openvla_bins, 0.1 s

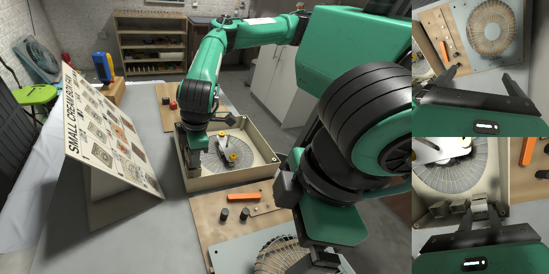R -37 62 564, -8 74 67, 27 66 -70, 35. L 125 140 290, -7 75 66, -13 65 -75, 110. Base. Camera 1302, 8 -74 -66

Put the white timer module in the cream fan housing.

128 129 129 128 128 128 58 128 128 128 128 128 128 255 128 128 128
